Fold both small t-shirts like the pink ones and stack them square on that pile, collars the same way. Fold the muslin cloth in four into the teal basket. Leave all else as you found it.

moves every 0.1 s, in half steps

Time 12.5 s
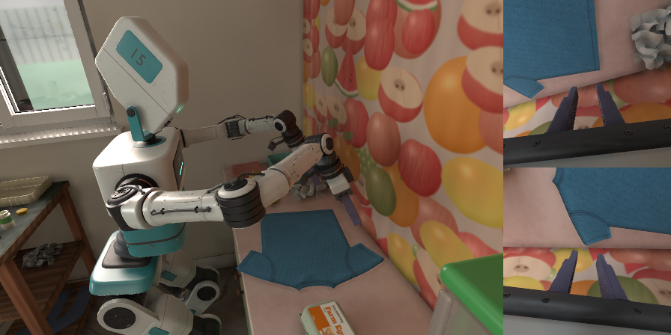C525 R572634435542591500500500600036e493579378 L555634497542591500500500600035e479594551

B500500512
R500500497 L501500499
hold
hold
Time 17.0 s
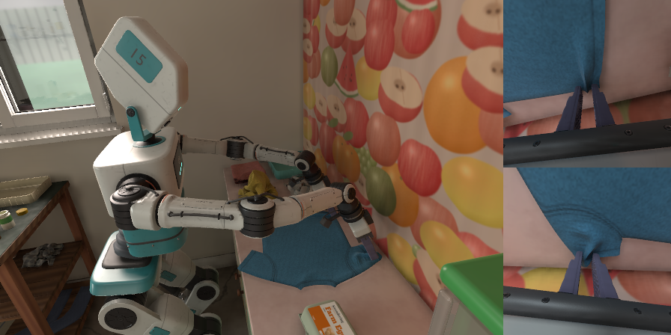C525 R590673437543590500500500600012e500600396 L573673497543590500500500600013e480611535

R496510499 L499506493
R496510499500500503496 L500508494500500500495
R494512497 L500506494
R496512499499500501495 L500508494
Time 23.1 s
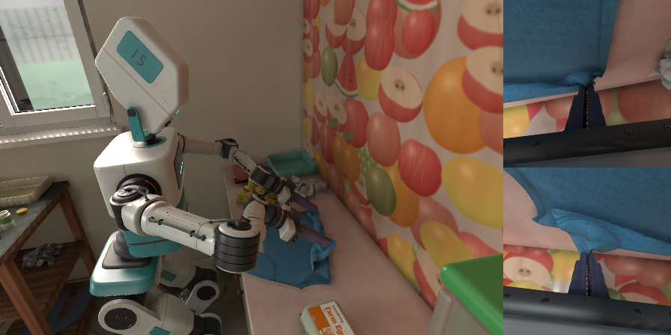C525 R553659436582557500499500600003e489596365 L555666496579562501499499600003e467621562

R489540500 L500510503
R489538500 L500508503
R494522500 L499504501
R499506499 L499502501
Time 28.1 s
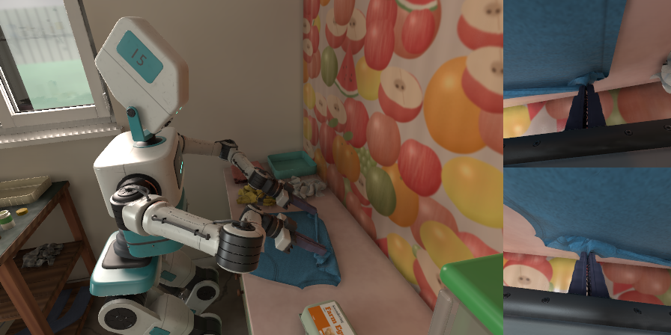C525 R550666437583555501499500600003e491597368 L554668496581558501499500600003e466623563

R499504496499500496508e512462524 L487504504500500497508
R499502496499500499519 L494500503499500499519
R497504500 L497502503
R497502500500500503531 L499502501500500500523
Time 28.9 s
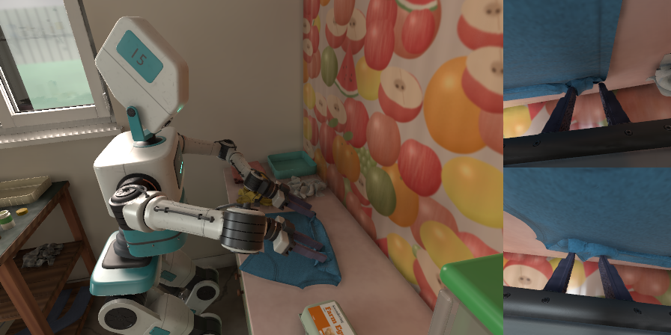C525 R549668436584554501499500600046e493591372 L551669497582557501499500600045e465623565

R486500500e501496504 L487502501
R475500500e503492509 L477498502
R472498499e504488513 L474496502
R470494501499500501497e503488509 L474494502501500501497
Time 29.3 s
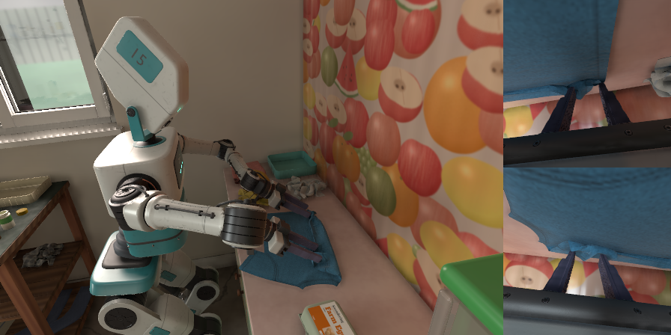C525 R544667436584554501499500600046e493589374 L547668498582557500499500600045e463624567

R466480499500500508500e494474494 L470482501501500507500
R463462499500500517495 L466466499500500514495
R460452499500500520500 L462458501500500517500
R462454501500500523497 L463460499500500517500
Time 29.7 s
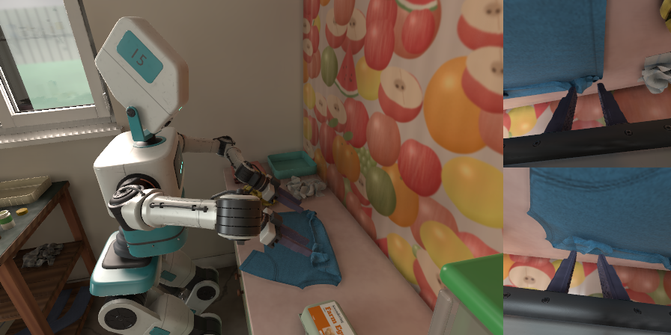C525 R536660436578562501499500600041e491581371 L539662498577564501499500600040e464620569

R469458499500502525500 L472462499500498520500
R476462498499502528500 L477462500501498524495
R477464500499500531500 L480462500501500527500
R477462500499500534495 L480460500500500525500e517458492
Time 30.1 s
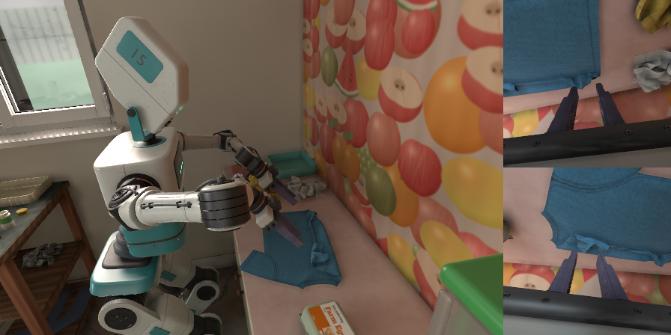C525 R530651436563578500499500600038e485571366 L534654498565576501499500600035e467613568

R477462500499500534500 L480460500500500525500
R477462500501500533500 L479460501501500527495
R476462501499500531500 L479460501501500527500
R476462501499500528500 L480462500498500524500
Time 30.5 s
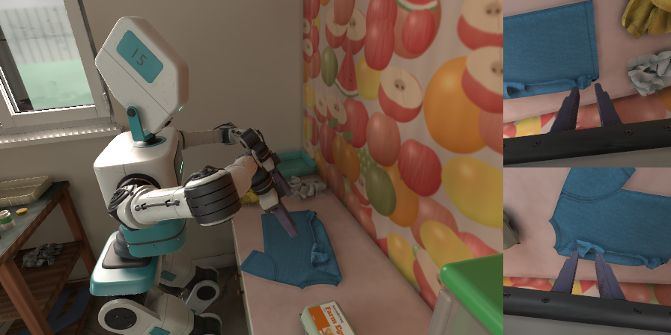C525 R525642436542591500499500600033e481566364 L529644498548588501499499600030e470604565

R484478501500500520500 L487478498500500514500
R494494500500500508497
hold
L501500501
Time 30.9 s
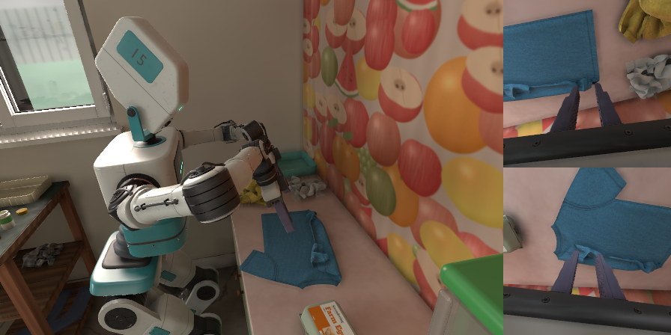C525 R523639436534594500498500600033e481565364 L527642498542591501499499600030e471602564

hold
hold
hold
hold
R509502497504516501500e501494507 L509502497503514503500
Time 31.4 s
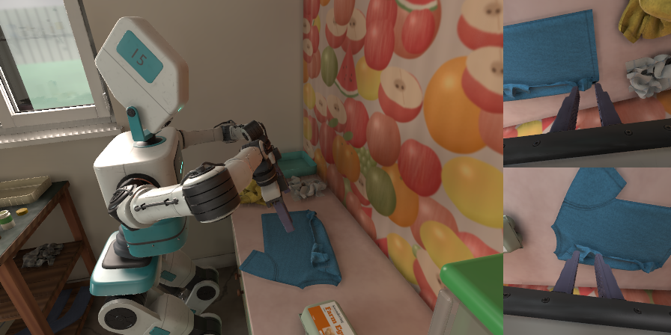C525 R523640436534594500499500600030e481565364 L527642498543590501499499600030e471602564

R518504496508532503503 L516504496508530506503
R523506498508536503500 L519504493511536506500
R523508498508536503504 L519504493513536504504
R523506498508536503500 L518504496511536503500
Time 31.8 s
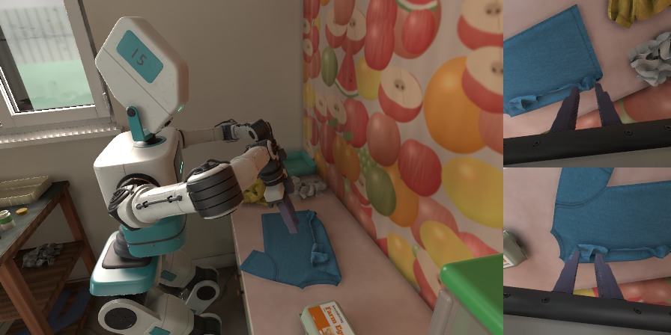C525 R527641435532595498524494597032e483564367 L531642497539592498524492597034e472601562

R521504496510536504503 L518504496510536504500
R521506496510536504500 L518504496511534506500
R521506496508536503500 L519504493511534506500
R520506498508536503500 L517504495510536504500
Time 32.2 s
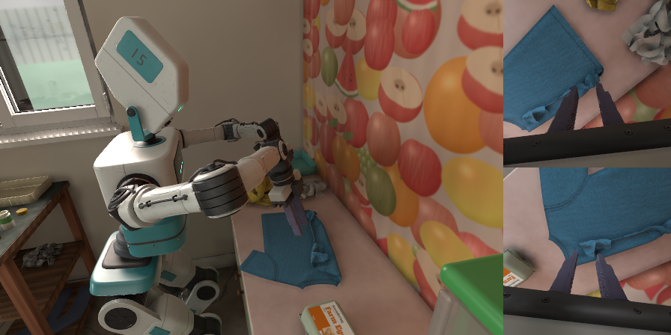C525 R532642435527596496551489585035e485566369 L535643496533594496550486586034e474599560

R521506499508536503500e507498513 L517504495510536504504
R523504498508536503500 L518504496511534503500
R521504496508536503504 L518504496511534503505
R520506498508534503500 L518504496510536504500
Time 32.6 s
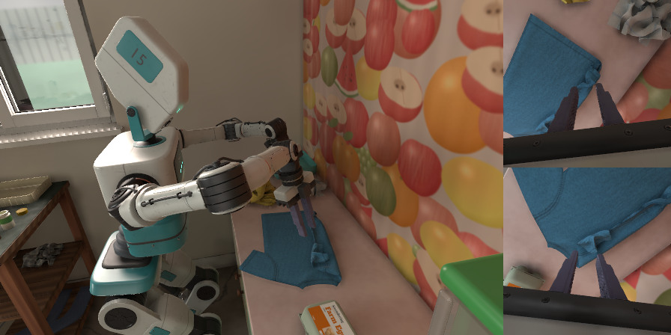C525 R537643434523597495573486567035e487566372 L539644495529596495571482568039e476598556

R521506499508534503505 L517504497511536506500
R521506499510536504500 L517504497513534504500
R523506498510536504500 L518504496511534503500
R523506498508536503500 L518504496510536504500
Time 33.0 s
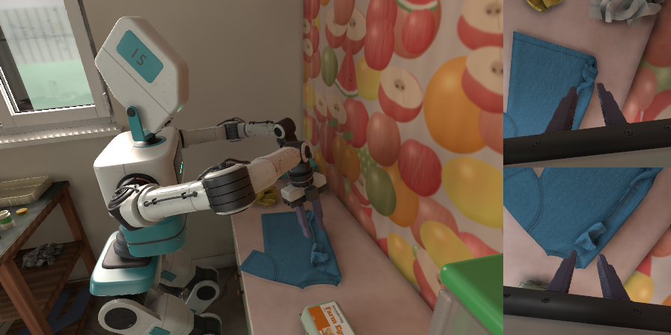C525 R542645434519598496589485543040e489568374 L543645494524597496588480544039e478596551

R521506499508536503500 L520504498510536504504
R521506499508534503500 L518504499511534503500e510484473
R521504499508534503504 L517504497511534503505
R521506499508536503500 L518502496511536503500
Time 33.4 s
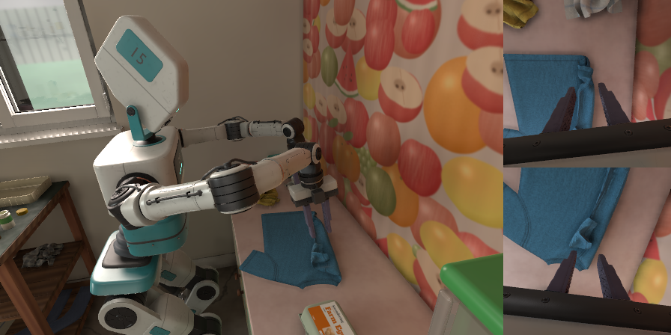C525 R546646433515599498598485517040e490569376 L547646493519598498597481517044e480593545

R520506498508534503500 L517504497510534504500
R513502499507520502500 L511502497506520503500
L504500499503506500500
hold
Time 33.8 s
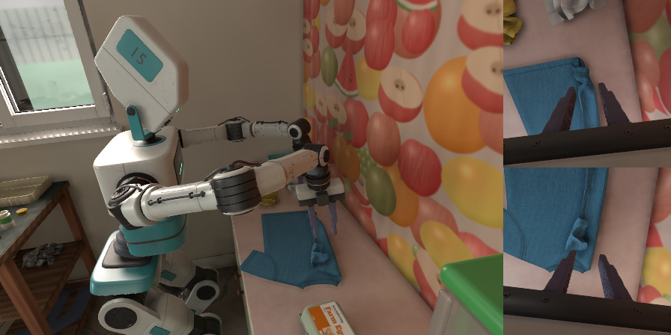C525 R549646433513599500599487500044e491571377 L550647493517599500599483501044e481592540

R500500500499500499500
hold
hold
hold
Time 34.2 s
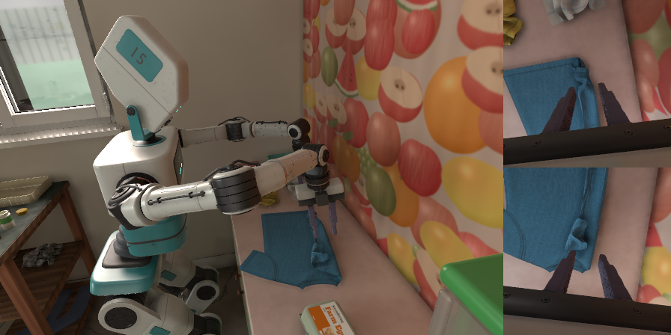C525 R549646433514599500599486500044e491571377 L550647493517599500599483501044e481592540

R496520499500500503505 L501520504500500506500
R492540500501498504510 L504540507500500508500
R492548500500498506500 L506548506498500510500
R492544500500500506513e506516506 L507544507498500510497
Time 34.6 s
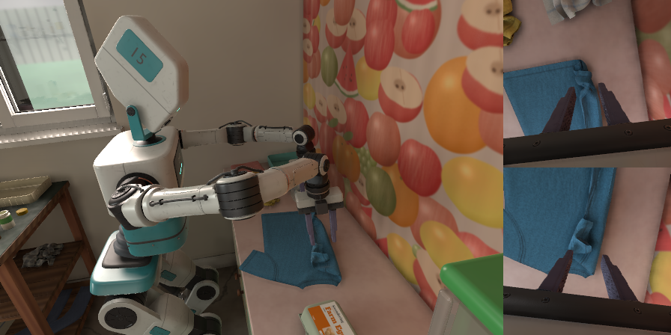C525 R548655433511599500599489501060e492574377 L551655494510599500599490501044e481596537

R492544500e504512504 L507544507501500510500
R493544501500500503500 L507542504501500510500
R494538500500498503500 L504536501
R499532501 L501534501
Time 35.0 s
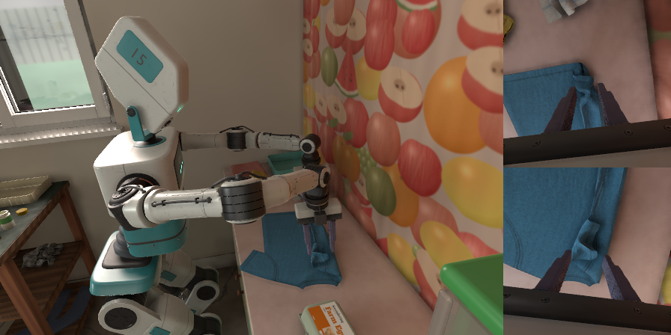C525 R546664433508600500600492501060e493577378 L552664495505600500600495501041e482599530

R500528500 L500530503500500500500
R500530500 L501528501
R500530500 L501530499500500503500
R500528500500500500494 L500528500500500503497
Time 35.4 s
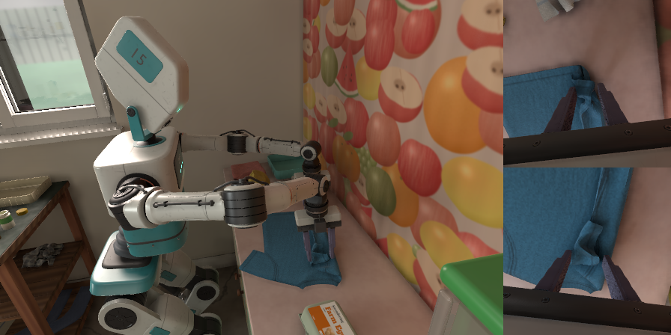C525 R546670433508600500600492501060e494580379 L552670495503600500600497501041e482602528

R497516500 L497516500
R494504500500500500488
R494500500 L497500500501500499494
R496500499500500500494 L496500499500500500493
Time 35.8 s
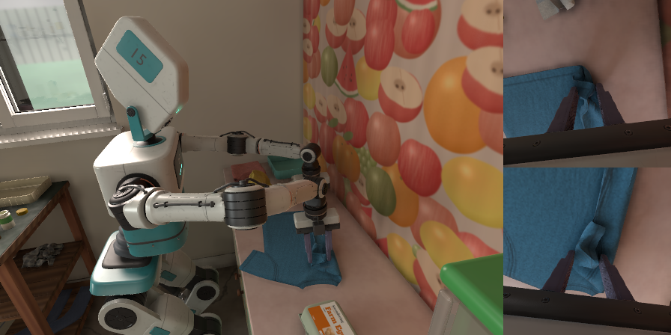C525 R545672433508600500600492501042e494581378 L551672495503600500600497501031e482604529

R494500500
R494500500500500500494 L497498500500500500496
R494500500 L494498500
R494500500500500500494 L496500501500500500496
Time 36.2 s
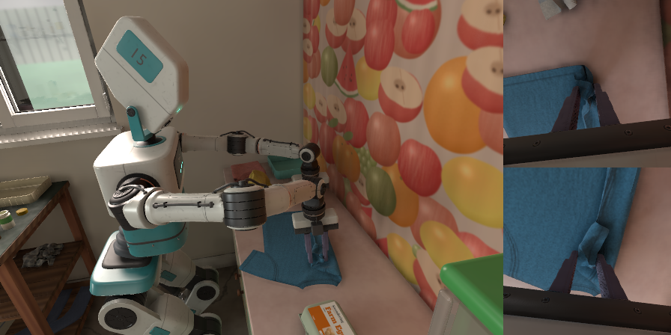C525 R544672433508600500600492501030e494581378 L550671495503600500600497501023e482604530

R494500500 L497502500
R494502500500500500494 L497500500500500500497
R494502500 L496500501
R494500500500500500494 L496500501500500500496
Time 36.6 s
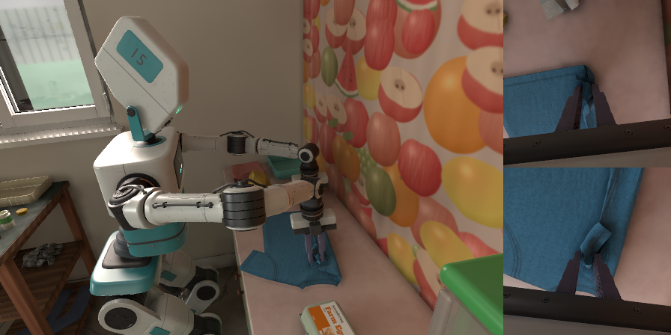C525 R543672433508600500600492501018e494581377 L549672495503600500600497501016e481604532

R494500500 L496500499
R494500500500500500494 L496500499500500500496
R494500500
R494500500 L497500500
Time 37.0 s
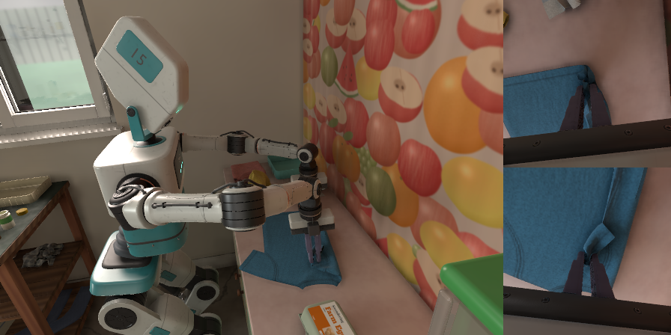C525 R542672433509600500600491501012e493581376 L549672495504600500600496501012e481604533

L497500500
hold
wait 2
R497500500500500500496 L497500500500500500496
R496500501500502500494 L497500500500500500494
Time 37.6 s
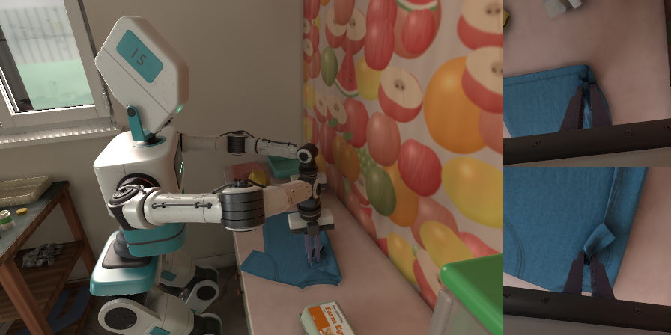C525 R541672433508600500600492501012e493580376 L548672495504600500600496501012e481605533

R496500501501502499494 L497500500500500500494
R496502501
hold
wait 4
R500498500 L500498500
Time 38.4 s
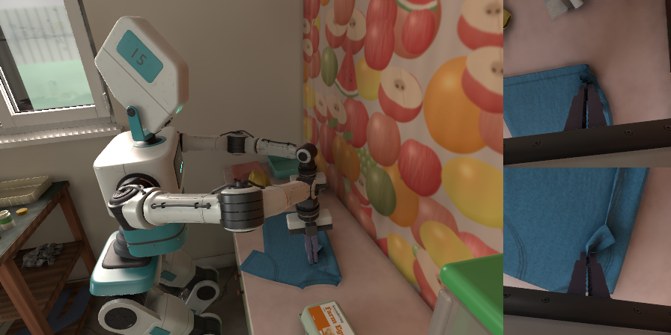C525 R540672433509600500600491500005e493580375 L548672495504600500600496501004e481605534

R504488499500500494500 L507492502499500496500e503486509
R508478500500500489500 L515484505499500493500e501486510
R508474500500500486500 L520480506500500492500
R510472499499500484500e489474488 L520482506500500492500
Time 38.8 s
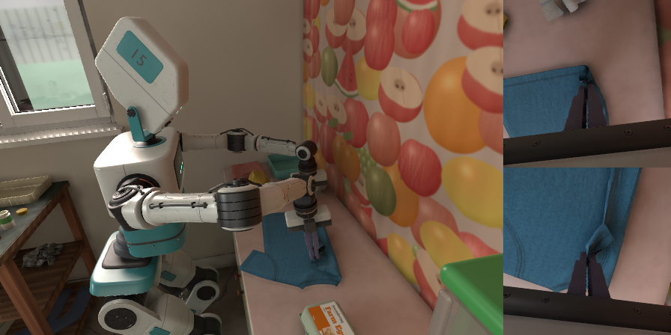C525 R542668433516599500599484500005e491578373 L551669496508600500600492501004e481603535

R510472499500500486500 L521482505499500490500
R510472502500500486500 L523482506500500489500
R511478500500500486500 L520488506502500490500
R511482500499500484500 L515494507502500490500
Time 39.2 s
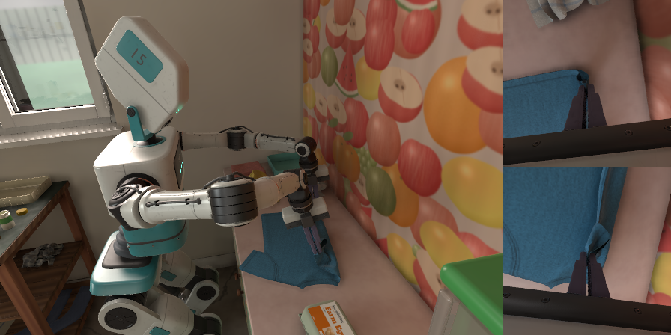C525 R544662433527596500596473500005e489574371 L555665497515599500599485501004e481601537

R511482500500500483500 L515496507500500489500
R511480500502500484500 L517498509499500490500
R510482499500500486500 L515498507499500490500
R510482499499500487500 L517498506499500490500
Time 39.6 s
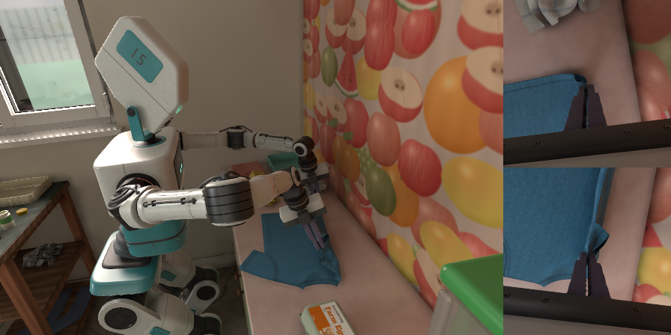C525 R546658433539592501592461500004e488572369 L559665499523597500597477501004e480601540

R506488500500500492500 L510498504500500494500
L503498500500500497500
hold
hold
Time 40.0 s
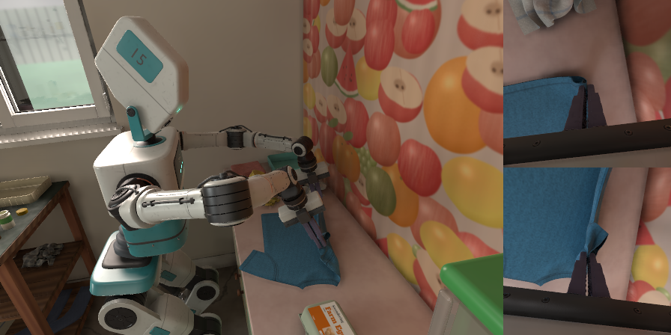C525 R547657433542591501591458500004e487571369 L560664499526597500597474501004e480602542

hold
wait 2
R497506500500500492500 L496502501500500489500
R492512500499500482500 L489504503502500479500
R489512500499500479500 L483506503500500475500
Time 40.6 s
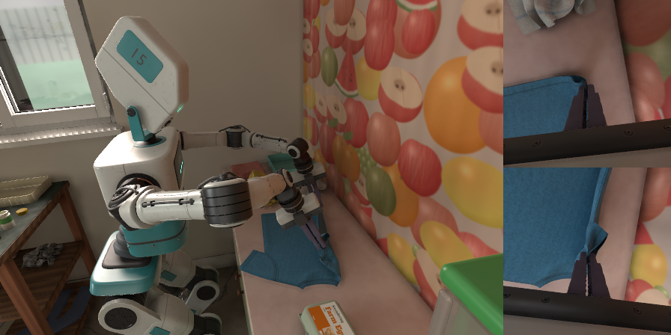C525 R546658433548588500588452501004e487572368 L559664500534594500594466500004e478603548

R490512501499500482500e500502500 L483506500500500475500
R490514501499500482500e503504503 L486504500499500476500
R489514500500500480500 L486504500499500476500
R489518500500500480500 L486508500500500475500
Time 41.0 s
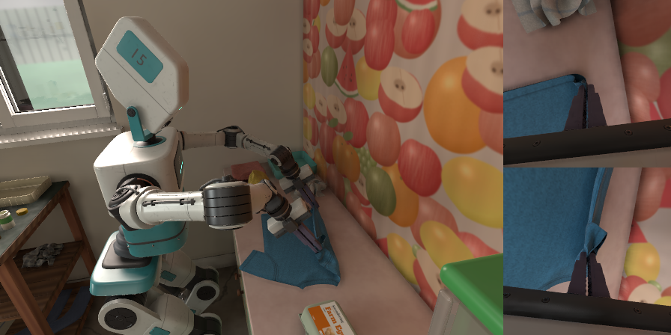C525 R544661433561579500579439501004e487574368 L555665500552586500586448501004e474606558

R489524500499500479500 L483512500501500472500
R489526500500500477500 L483514500501500472500e480522528
R489524500500500477500 L486514500501500472500e481520524
R492522500499500482500 L490514498499500476500
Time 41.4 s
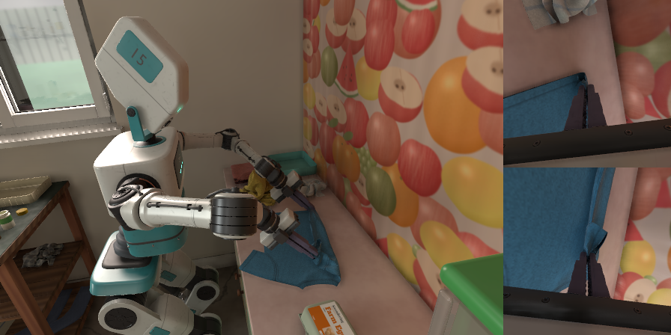C525 R541666433573568500568427501004e490581369 L552668499569572501572431500004e469611565

R493520501500500486500 L493512501500500480500
R492520500500500489500 L493512501502500482500
R493518498500500492500 L493510498500500483500
R497510500500500494500
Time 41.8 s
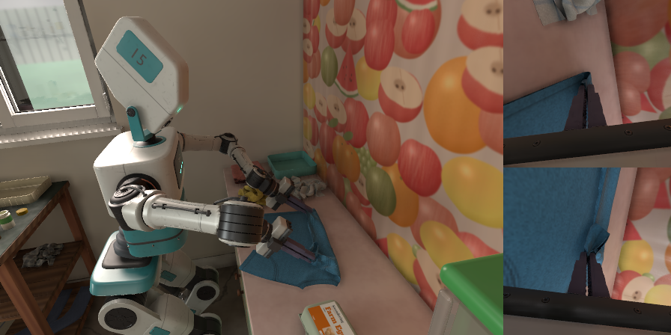C525 R540671433579561500561421501004e492587371 L550671499579561501561421500004e466617566

L499502501500500497500
hold
hold
R500500500
R500500500500500500510 L503498500500500500510
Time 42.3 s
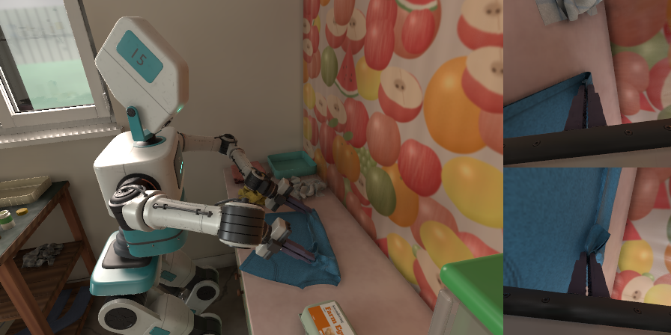C525 R540671433580560500560420501004e492588372 L550671500580560501560420500004e466617567

R503496500 L506494500
R506492500500500500524 L507490499500500500524
R507488499 L507488499
R507490499 L507488499
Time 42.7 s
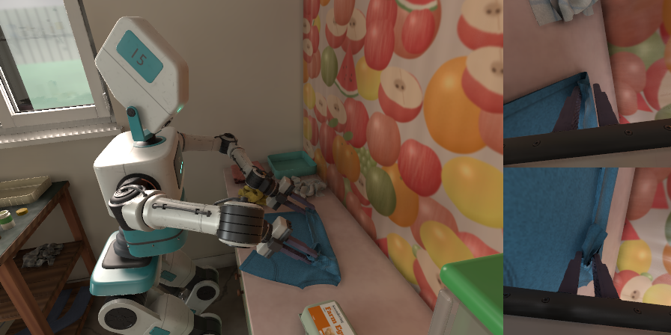C525 R541669433580560500560420501029e492587371 L551669499580560501560420500028e467616566

R504494501 L504494499
R499498501 L500498500
R486498500e500496500 L486500500
R472498499e501498504 L473498501
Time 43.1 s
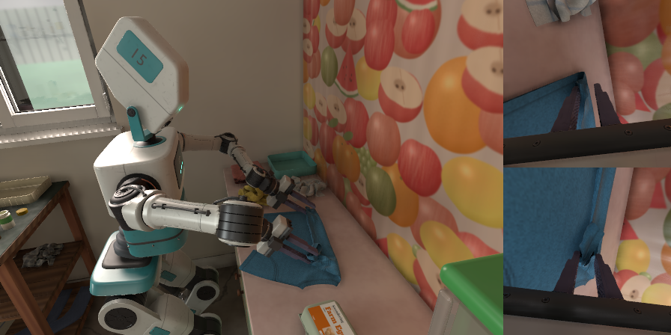C525 R540668433580560500560420501028e492586371 L551668499580560501560420500028e467616567

R467498501e501504501 L466498502
R465498501e501506501 L465498501
R460490499e501496501 L460492499
R458482499 L458482499
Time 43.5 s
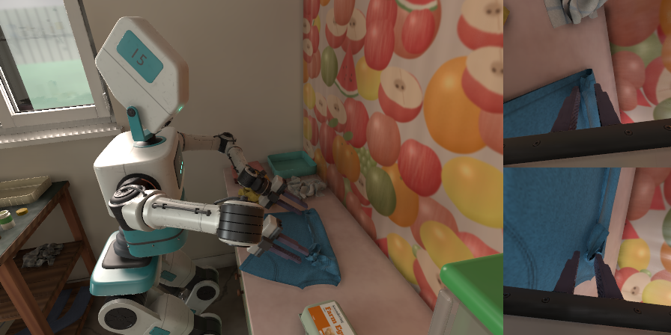C525 R532667433580560500560420501028e492586371 L543667499580560501560420500028e464616569

R458480499 L458480499
R458482499500500503500 L458480499500500503500
R458482499500500514500 L458482502500500514500
R459480501499500528500 L459484503501500527500
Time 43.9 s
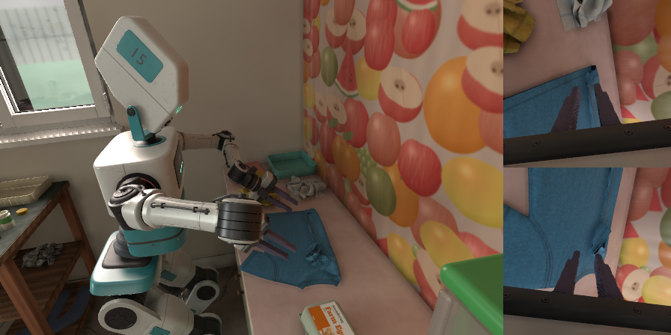C525 R522663433577564501564423501028e491584370 L533663499577564500564423501028e463614572

R459478501499500534500 L460486502501500533500
R459480501499500537500 L460486502501500535500e510464502
R456480501499500537500e474456478 L459484503501500535500e510462502
R456478501499502537500 L458482502499500534500
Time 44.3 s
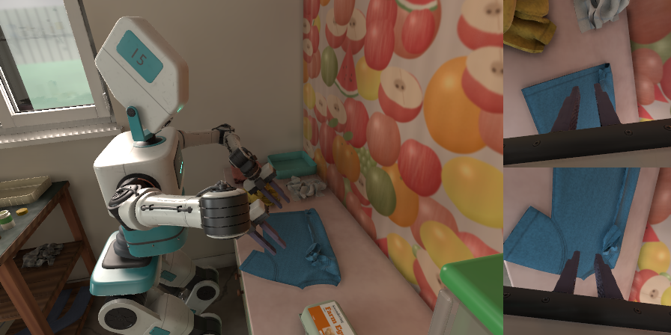C525 R513658433557582500582443501028e485574364 L524659500558581501581442500028e465606572

R456478501499502537500 L458482502499500534500
R456478501501500538500 L458482502499500534500
R456476501501500538500 L455482502501500535500
R456476501499500537500 L456482503501500535500
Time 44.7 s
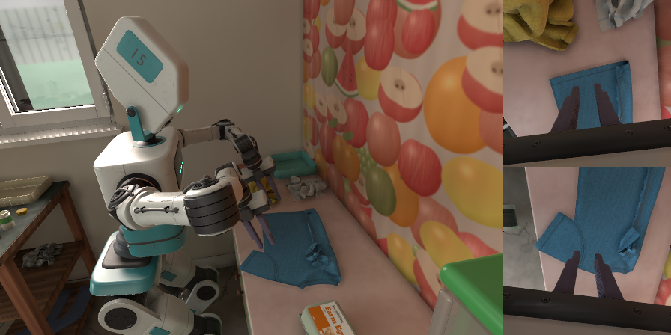C525 R503653433532595500595468501028e481569361 L514655501535594500594465500028e467601571

R455476499499500537500 L456482503499500534500
R456478501499500534500 L460482502499500531500
R473486501500500523500e499492504 L475488500500500520500
R492496500
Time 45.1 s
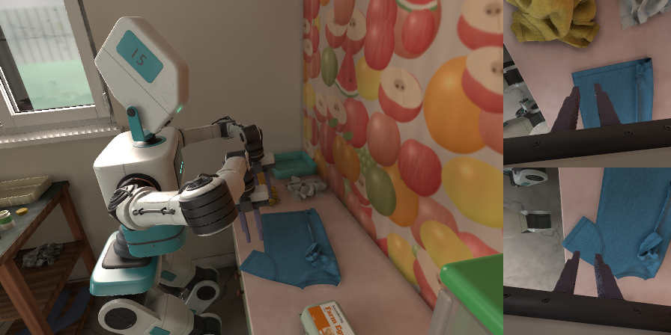C525 R495648434509600500600491501028e480568360 L506651501515599500599485500028e468599569

hold
hold
R525506500500514500503
R554512501501530501504
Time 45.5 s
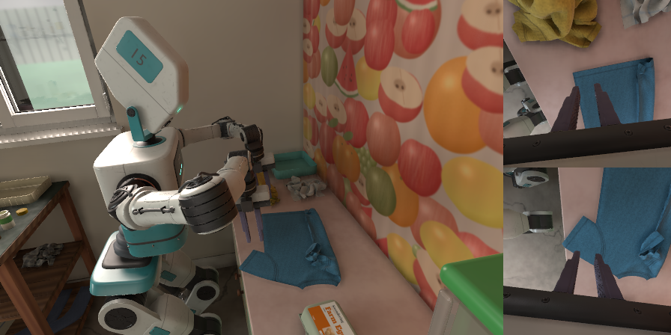C525 R497648434508600500600492497028e480568361 L506651501514599500599486500028e468599569

R562514501501534504500
R561514500501534504507
R562512501501534501500
R562512501501532501500
